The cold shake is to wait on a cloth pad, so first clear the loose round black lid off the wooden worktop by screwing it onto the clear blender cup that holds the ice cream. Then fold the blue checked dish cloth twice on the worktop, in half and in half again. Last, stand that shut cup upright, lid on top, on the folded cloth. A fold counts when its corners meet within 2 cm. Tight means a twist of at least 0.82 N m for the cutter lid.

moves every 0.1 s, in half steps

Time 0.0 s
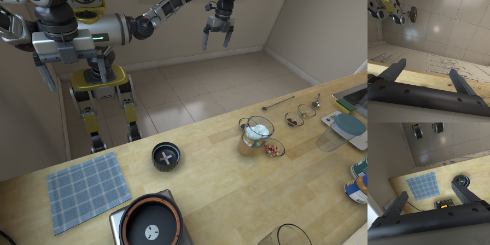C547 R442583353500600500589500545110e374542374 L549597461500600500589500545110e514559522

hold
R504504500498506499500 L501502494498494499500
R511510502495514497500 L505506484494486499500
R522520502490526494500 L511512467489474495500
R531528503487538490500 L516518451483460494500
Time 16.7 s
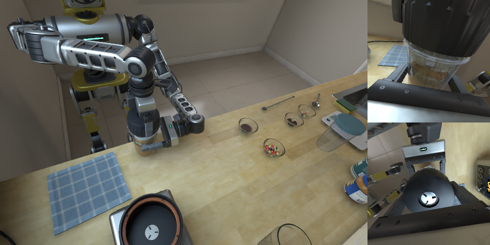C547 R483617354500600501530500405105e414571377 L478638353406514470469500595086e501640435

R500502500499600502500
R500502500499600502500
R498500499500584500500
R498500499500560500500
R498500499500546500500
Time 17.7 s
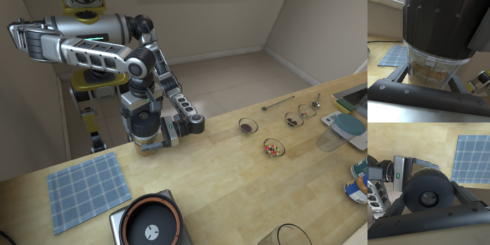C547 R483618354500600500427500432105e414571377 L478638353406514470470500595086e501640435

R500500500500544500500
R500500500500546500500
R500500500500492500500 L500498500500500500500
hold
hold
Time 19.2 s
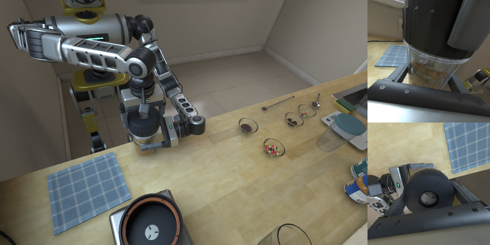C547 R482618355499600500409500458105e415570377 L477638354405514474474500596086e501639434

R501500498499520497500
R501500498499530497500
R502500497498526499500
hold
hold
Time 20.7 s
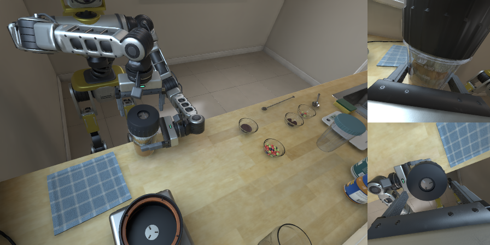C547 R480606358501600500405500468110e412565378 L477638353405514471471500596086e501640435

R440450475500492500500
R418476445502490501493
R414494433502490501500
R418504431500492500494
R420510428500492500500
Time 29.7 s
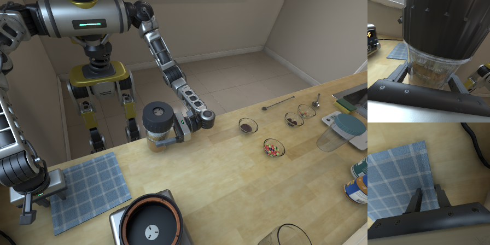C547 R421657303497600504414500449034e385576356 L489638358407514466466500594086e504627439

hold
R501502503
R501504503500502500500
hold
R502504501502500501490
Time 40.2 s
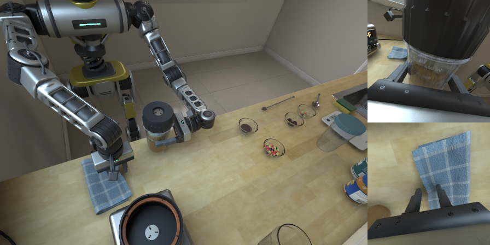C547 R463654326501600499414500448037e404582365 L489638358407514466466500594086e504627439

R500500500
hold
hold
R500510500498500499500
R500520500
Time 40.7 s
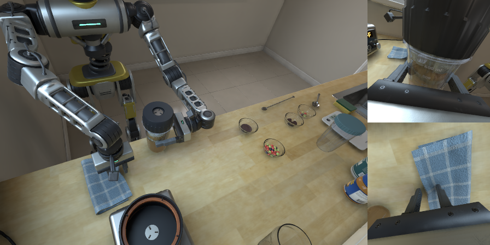C547 R463656326501600498414500448037e404582365 L489638358407514466466500594086e504627439

R497518501
R499508502
hold
R499504502500500500500
hold
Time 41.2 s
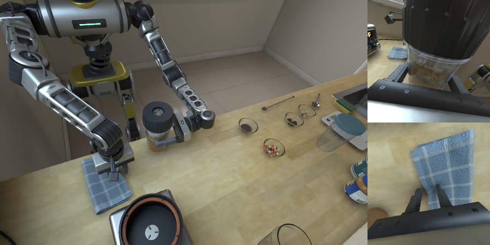C547 R463657326501600498414500449037e404583365 L489638358407514466466500594086e504627439

hold
hold
R497504501
R496502500500500500493
R494502499
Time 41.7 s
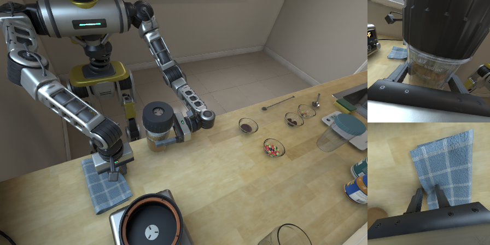C547 R463657326501600498414500448032e403583364 L489638358407514466466500594086e504627439

R493504496501500498490
R491502495
R490502496500500500490
R490504496500500500490
R492504498500500500496
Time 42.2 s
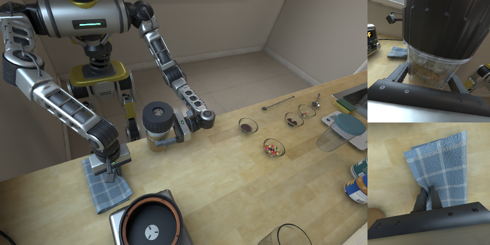C547 R461657325502600498414500448012e401582363 L489638358407514466466500594086e504627439

R491502495
R491502495500500500495
hold
R496506500
hold
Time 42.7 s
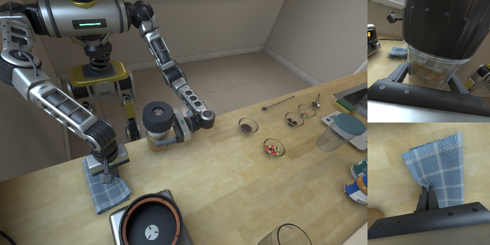C547 R460656324502600497414500448003e400582362 L489638358407514466466500594086e504627439

hold
hold
R497490498501500503500
R492476498502500504500
R487460494503502502500
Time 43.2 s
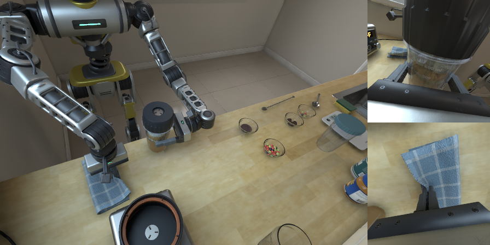C547 R459653324501600498414500449003e400581362 L489638358407514466466500594086e504627439

R481450489503502502500
R473448483
R467450482502502501500
R461454479
R465462481502502501500
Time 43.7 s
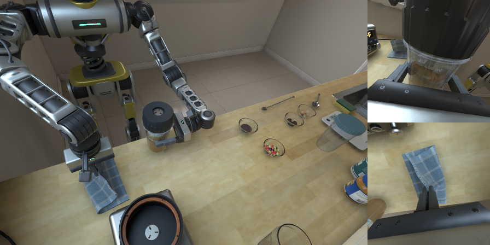C547 R451640319500600500413500450003e393573359 L489638358407514466466500594086e504627439

R490486494500502500500
R515514509
R527532517
R524536515
R515534509
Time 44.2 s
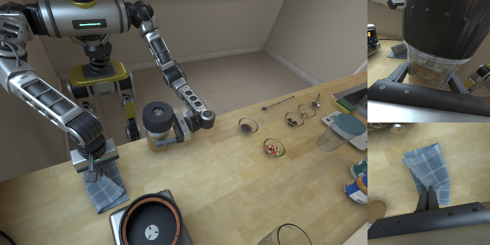C547 R454644321499600500413500451003e395575360 L489638358407514466466500594086e504627439

R510526506
R504516505
R502506501
R500502500
hold
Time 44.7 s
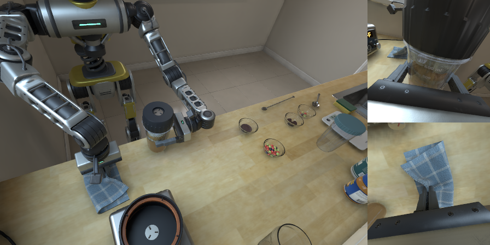C547 R455648322500600500413500451003e397578361 L489638358407514466466500594086e504627439

hold
hold
R493488496
R486474492
R478462486
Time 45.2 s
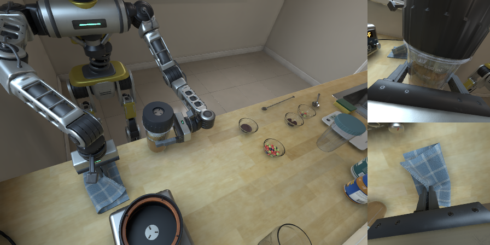C547 R454645321500600500413500451003e395576360 L489638358407514466466500594086e504627439

R470456484
R458458477
R449466471
R446482469
R446496469
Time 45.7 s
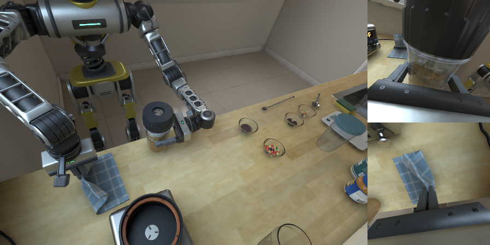C547 R441636313500600500413500451003e385570357 L489638358407514466466500594086e504627439

R451510470
R456522473
R465524481
R475518487
R488510493
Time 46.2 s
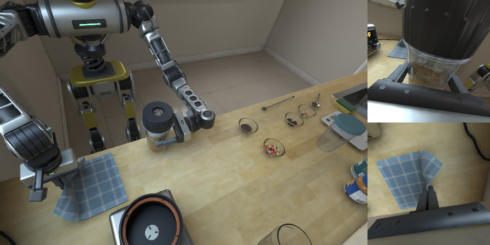C547 R432641308500600500413500451003e379573355 L489638358407514466466500594086e504627439

R495504497
hold
hold
hold
R509488508
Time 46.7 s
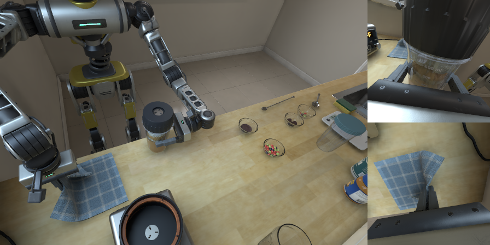C547 R432641308500600500413500451003e379573355 L489638358407514466466500594086e504627439

R521478515
R535470524
R545470530
R555486536
R558504535500502500500
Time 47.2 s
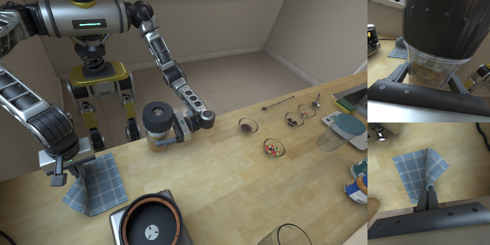C547 R443636315500600500413500451003e384570356 L489638358407514466466500594086e504627439

R554524531
R545538525
R537546520
R528546515
R520546513
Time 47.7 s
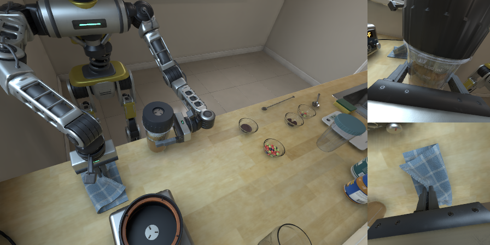C547 R453645321499600500413500451003e394576360 L489638358407514466466500594086e504627439

R514544508
R509538505
R507530504
R502518504
R502508501
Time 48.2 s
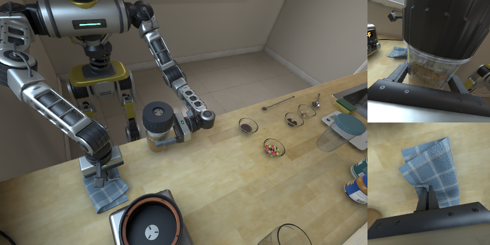C547 R456655322500600500413500451003e398582361 L489638358407514466466500594086e504627439

hold
hold
hold
Re506490501
Re510480504
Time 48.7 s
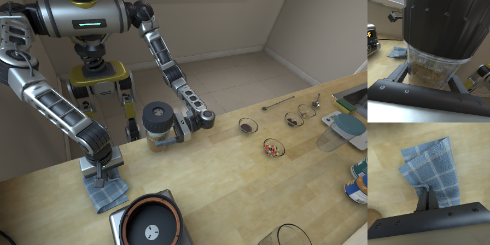C547 R456655322500600500413500451003e399581362 L489638358407514466466500594086e504627439

Re512482507
Re513484506
Re514480508 Le500498500
Re516482508
Re514484508
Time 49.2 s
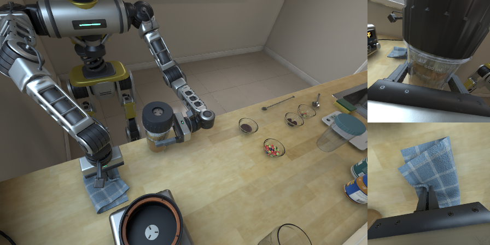C547 R456655322500600500413500451003e402576363 L489638358407514467466500594086e504628439

hold
hold
hold
R497486501
R494468499e486482492
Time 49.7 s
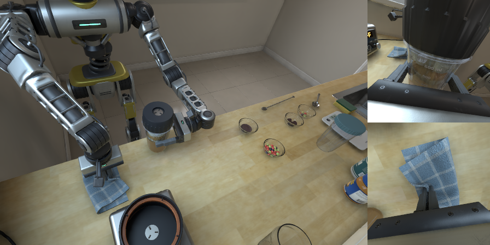C547 R456653322500600500413500451003e402574364 L489638358407514466466500594086e504627439

R490448494e476480485
R482438491e468474483
R472436485e462474481
R460440478e455476482
R448452470502500501500e454484483
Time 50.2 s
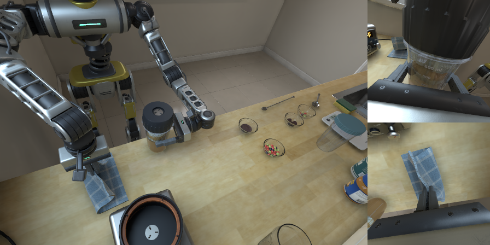C547 R448637318500600500413500451003e393567360 L489638358407514466466500594086e504627439

R441466466e456484487
R438490467503500502500
R438508467503500502500
R442528469503500502500
R449538471503500502500
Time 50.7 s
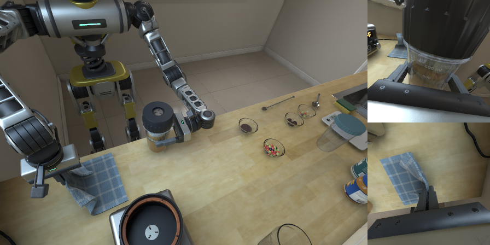C547 R434637310498600503413500451003e383567356 L489638358407514466466500594086e504627439

R460548478
R468554483502500501500
R473552486501500503500
R480548490501500503500
R487542494502500501500
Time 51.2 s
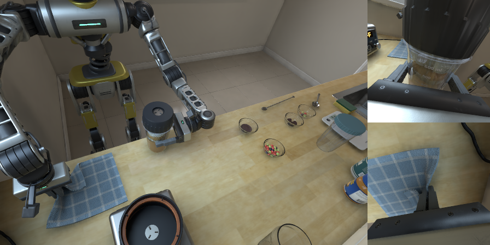C547 R425652305496600505413499451003e382576355 L489638358407514466466500594086e504627439

R491534495
R497518498
hold
hold
hold
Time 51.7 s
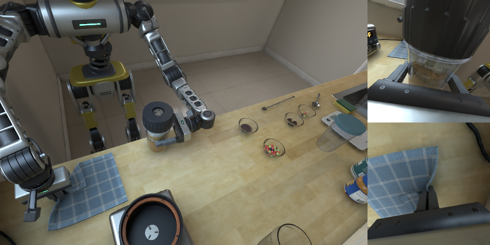C547 R424655304496600505413499451003e383580356 L489638358407514466466500594086e504627439

hold
Re509494501
Re513488506
Re516484505
R500500500e522478506 Le498500499
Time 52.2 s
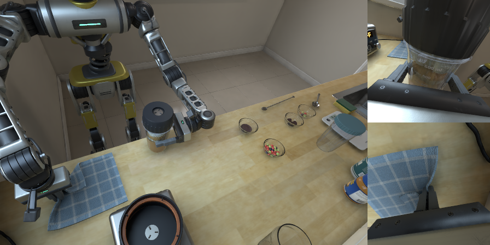C547 R424655305497600506413500451003e383580356 L489638358407514466466500594086e504627439

Re526474507
Le502500501
hold
hold
hold
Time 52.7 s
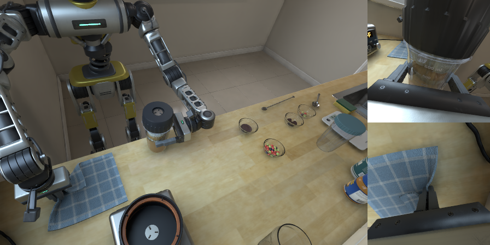C547 R424655304496600505413500451003e386576357 L489638358407514466466500594086e504627439

hold
R500500500500500500539
hold
hold
hold
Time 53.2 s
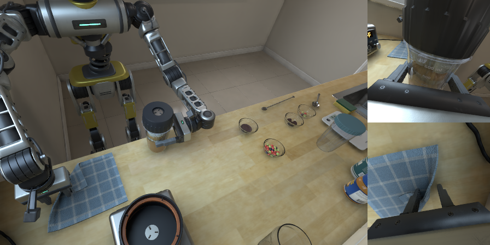C547 R424655304496600505413500451042e386576357 L489638358407514466466500594086e504627439

R498498503502500501500
R493498512505502503500
R486500522509502505500
R480500530514502508500
R476500535518502509500e486508496
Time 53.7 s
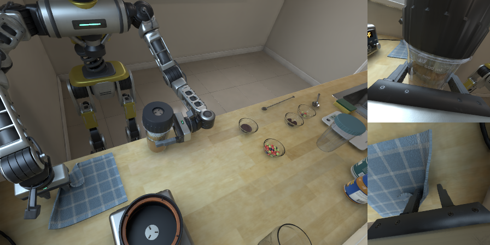C547 R421655309492599513412499452042e385575356 L489638358407514466466500594086e504627439

R475500536518502509500e481512493
R474498535518500509500e485510493
R478498529515500509500e489510498
R485498521512500507500
R493498512
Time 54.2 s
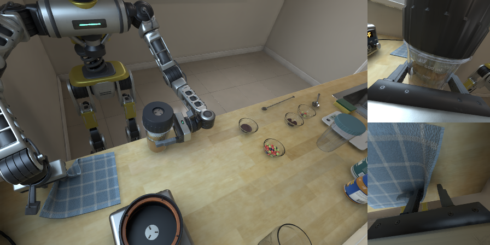C547 R416655316485595526412499453042e382578355 L489638358407514466466500594086e504627439

R497498505
hold
hold
hold
R489494498502500501500
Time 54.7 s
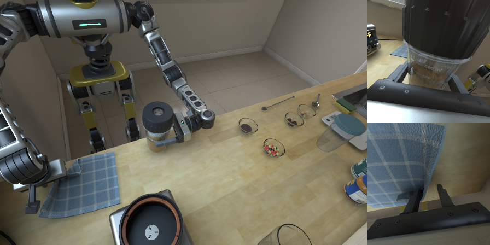C547 R415655317485595527412499452042e381577355 L489638358407514466466500594086e504627439

R479488496503500502500e483506494
R474480496503500502500e474506493
R477474500505500503500e476500497
R484466504e484486495
R495464504
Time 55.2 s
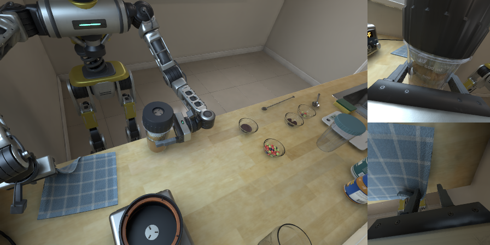C547 R410648317483594530412499452042e376577354 L489638358407514466466500594086e504628439

R516462500495500497500
R535464496490500494500
R536470494488500493500
R531478495490500494500
R518488494493500496500
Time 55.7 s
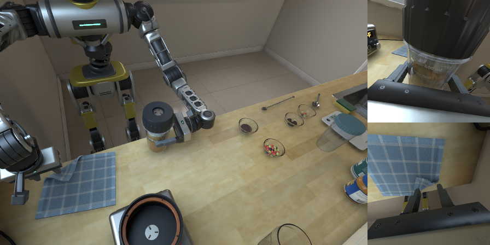C547 R417640316488597522412500452042e376571355 L489638358407514466466500594086e504628439

R508496498
hold
hold
hold
R512502500496504500503
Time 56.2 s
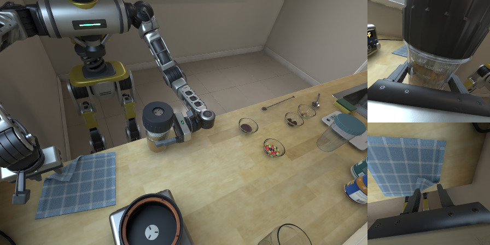C547 R418640315488597521412500453044e376570355 L489638358407514466466500594086e504628439

R525506501491508499510
R546510502486514496500
R561514500481520493509
R570520501477522491500
R567526501477522491500
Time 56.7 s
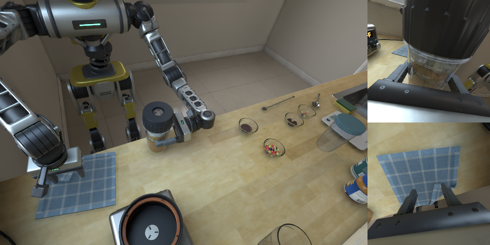C547 R433644316496600507405498468061e380570356 L489638358407514466466500594086e504628439

R555538503484518492500
R535548500490512494500
R517546499495506497500
R504536500
R502520501
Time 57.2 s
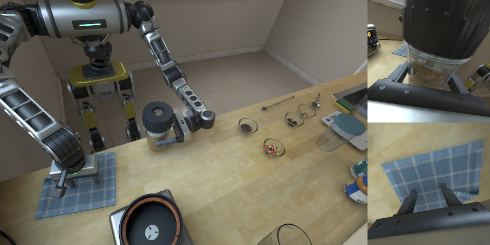C547 R440655316499600500403499475061e386575356 L489638358407514466466500594086e504628439

R500508500
hold
hold
hold
R498504499
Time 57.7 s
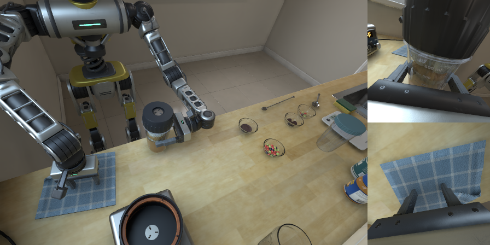C547 R440656316499600500403499475061e386576356 L489638358407514466466500594086e504628439

R498512499
R499512502
R501504503
R499498502
R499500502
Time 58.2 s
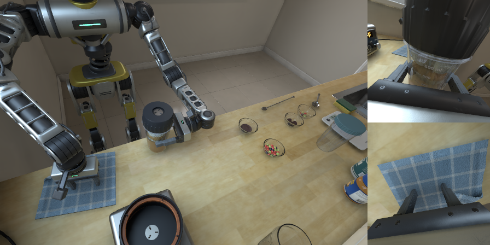C547 R440657316499600500403499475061e386577356 L489638358407514466466500594086e504628439

R502502501
R505502499500496500500
R513502498500490500500
R520502498500486500500
R525502497500484500500
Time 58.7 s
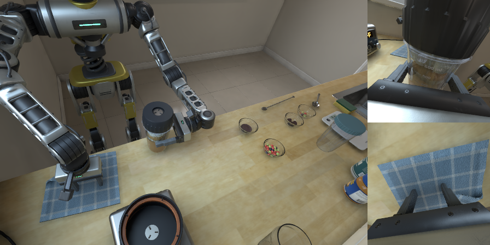C547 R443657315499600500405499468061e389579357 L489638358407514466466500594086e504628439

R526502495500482500500
R526502495498480499500
R525502497495480497500
R521502496495484497500
R515502498497490498500
